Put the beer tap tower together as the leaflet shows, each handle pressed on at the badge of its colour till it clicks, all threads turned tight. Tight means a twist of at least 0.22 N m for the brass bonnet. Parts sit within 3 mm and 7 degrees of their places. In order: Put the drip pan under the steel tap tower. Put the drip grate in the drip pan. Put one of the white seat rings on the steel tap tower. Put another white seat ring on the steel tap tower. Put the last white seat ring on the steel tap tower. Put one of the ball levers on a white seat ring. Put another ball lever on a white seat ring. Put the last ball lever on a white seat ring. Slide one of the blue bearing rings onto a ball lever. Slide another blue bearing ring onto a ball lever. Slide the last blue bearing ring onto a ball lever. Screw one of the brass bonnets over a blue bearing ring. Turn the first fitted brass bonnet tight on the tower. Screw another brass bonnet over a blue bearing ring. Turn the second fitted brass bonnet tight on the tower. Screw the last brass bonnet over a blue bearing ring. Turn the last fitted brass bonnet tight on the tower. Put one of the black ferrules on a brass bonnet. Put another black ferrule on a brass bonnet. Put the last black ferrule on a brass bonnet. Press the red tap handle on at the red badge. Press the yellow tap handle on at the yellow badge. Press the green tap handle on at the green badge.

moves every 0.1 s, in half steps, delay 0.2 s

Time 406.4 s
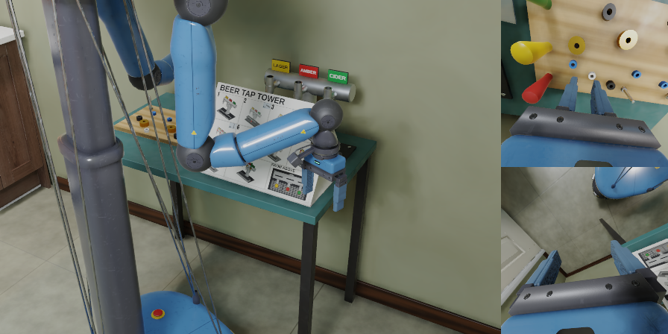C530 R543702547502600500435501576094e466668548 L449725735501600500413500549028e417662661

L493516508
L497510504
hold
hold
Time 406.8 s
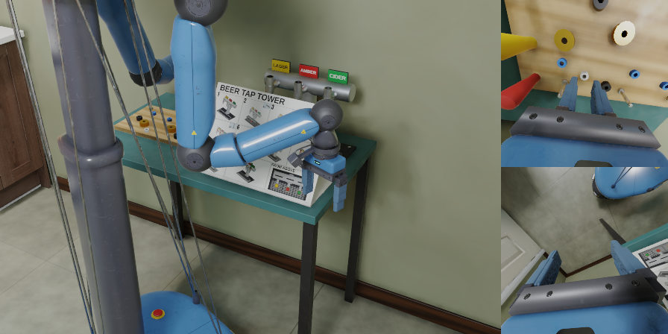C530 R543702547502600500435501576094e466668548 L446729738500600500413500549028e417660665

hold
hold
L502510499
L502522499
L501532502
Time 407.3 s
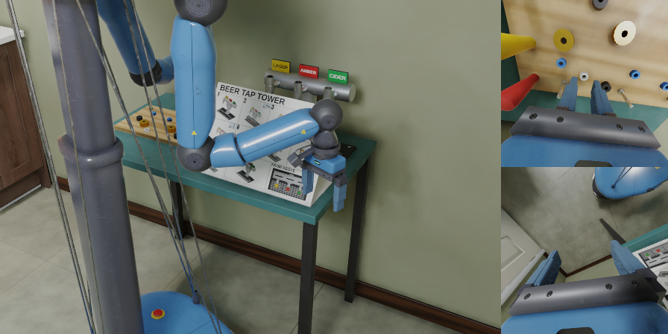C530 R543702547502600500435501576094e466668548 L446730738500600500413500549028e417660665

L501536502
L500532500
L500524500500500500472
L500514500
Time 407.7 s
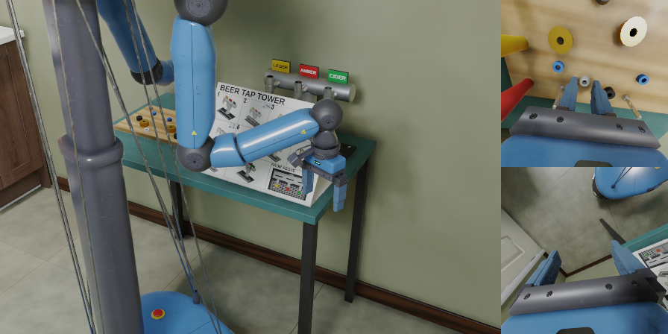C530 R543702547502600500435501576094e466668548 L447738738500600500413500549028e418659666

hold
hold
hold
hold
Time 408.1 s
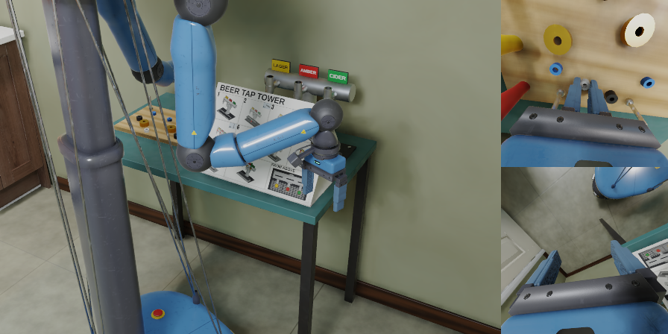C530 R543702547502600500435501576094e466668548 L447740739500600500413500549017e418659667

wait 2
R500494500 L499494498
R500482500e500482500 L499480498e499482498
R500466500e500464500 L500466500e500464500
R499456498e500456500 L501456502e501456502
R499458498e500458500 L500458500e500458500
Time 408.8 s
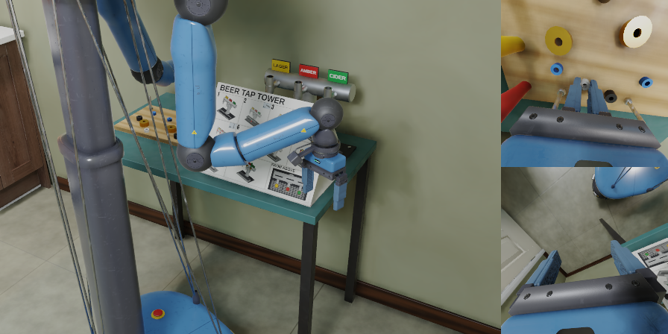C530 R543700547502600500435501576094e466666548 L446738738500600500413500549017e418658667

R500466500e498462501 L500466500e500462500
R500484500e498478501 L500482500e500478500
hold
hold
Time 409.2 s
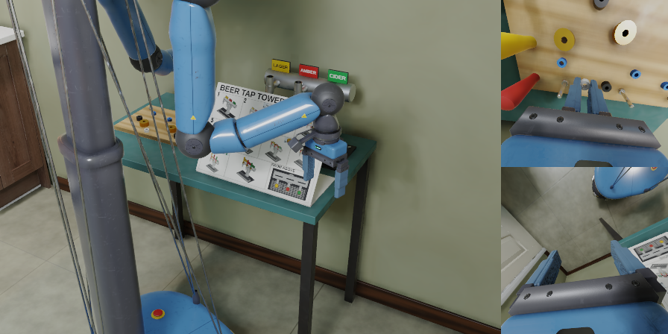C530 R543692547502600500435501576094e466657548 L447730738500600500413500549017e418648667

hold
hold
R500498500 L510490493
L524476486502500499500
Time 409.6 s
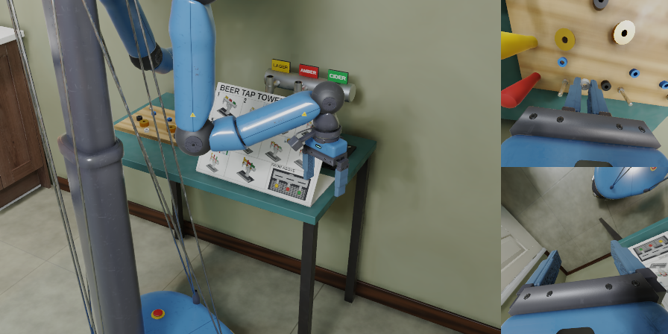C530 R543691547502600500435501576094e465656548 L447729738500600500413500549017e418648667

L540462478
L552452470504500498500
L565440461503500496500
L574432456503500496500
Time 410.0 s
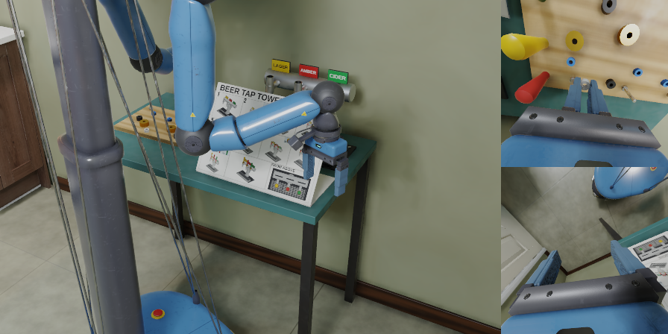C530 R543691547502600500435501576094e466656548 L450726736500600501413500549017e419649664

L579428456504502498500
L579426456504502498500
L581426456503500496500
L579428456503500496500
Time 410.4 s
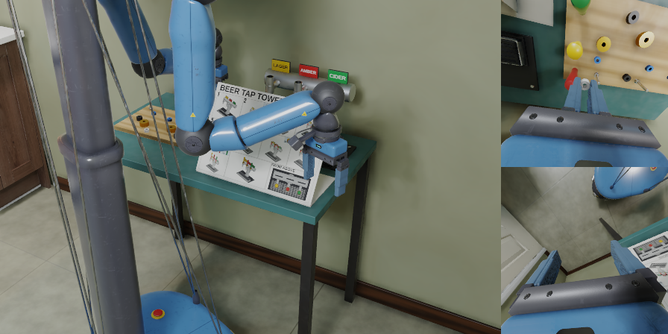C530 R543691547502600500435501576094e466656548 L467710727502600505413499550017e421651658

L573432459503502496500
L566440463504502498500
L552454470504500498500
L539464476
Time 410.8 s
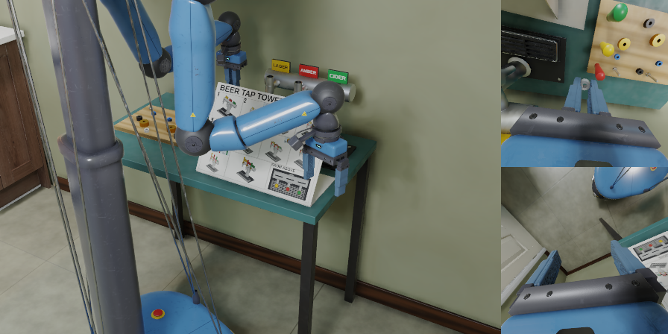C530 R543691547502600500435501576094e466656548 L484694717504600507414500550017e427650656

L530472483
L528472484
L539464479
L550454471502500499500
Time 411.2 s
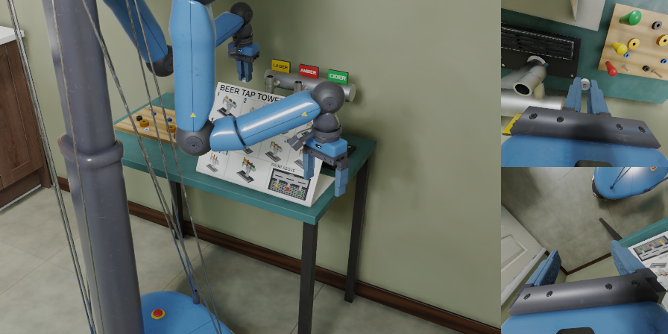C530 R543691547502600500435501576094e466656548 L493686712505599509414500550017e432648656

L566442463501500497500
L576436456
L585442451
L591452448496500500500
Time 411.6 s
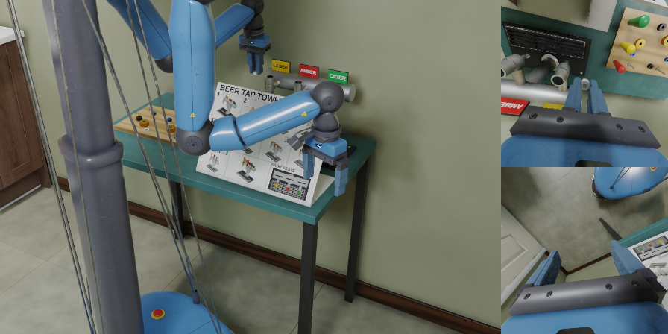C530 R543691547502600500435501576094e466656548 L502678707505599510413500550017e440645656

L591472453493498504500
L584490458489498505500
L566502467489500505500
L548506476491500504500
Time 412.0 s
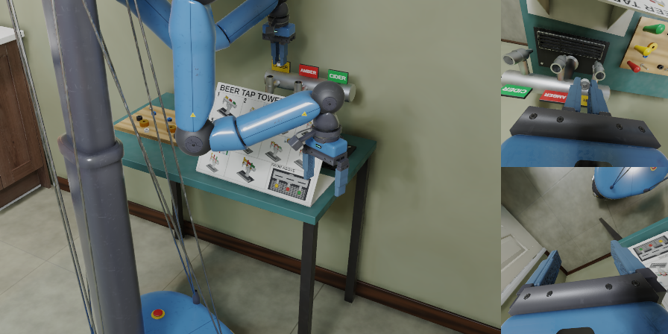C530 R543691547502600500435501576094e466656548 L522666696505600508413501550017e455636657

L530508485495500503500
L518508491498500501500
L507506496
L502504499
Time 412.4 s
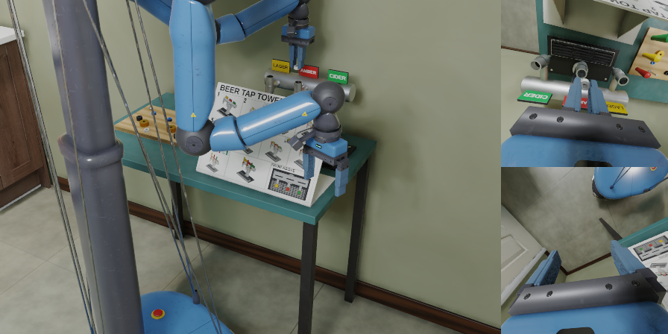C530 R543691547502600500435501576094e466656548 L536667689500600501413500549017e464627657

hold
hold
hold
hold
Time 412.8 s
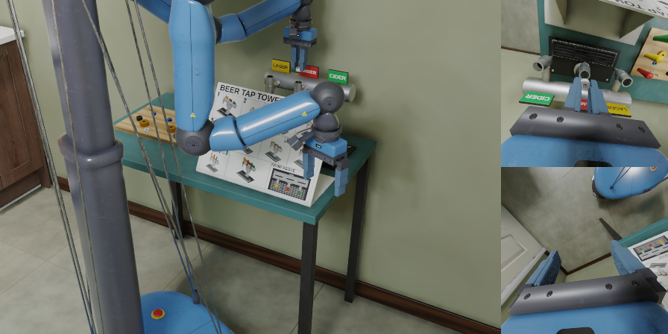C530 R543691547502600500435501576094e466656548 L537668688500600500413500549017e465627657

hold
L500516500505500497500
L501534502513500494500
L501542502515500490500
L501536502515500490500
L501524502
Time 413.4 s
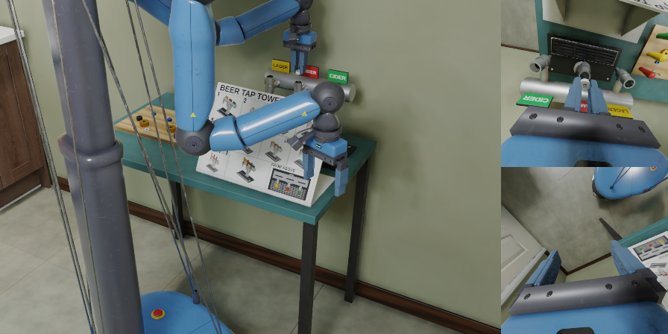C530 R543691547502600500435501576094e466656548 L537672689502600505413500549017e463629656

L501514502504500498500
L500508500
L499506498
L499502498
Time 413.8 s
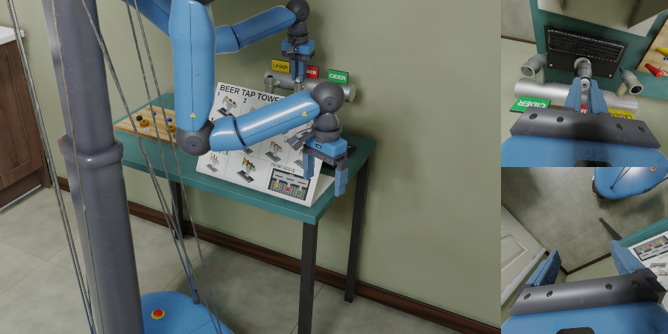C530 R543691547502600500435501576094e466656548 L537678689507599512413500549017e460633653

L498502496
L497502495495500503500
L498500496489500505500
L499500498487500509500
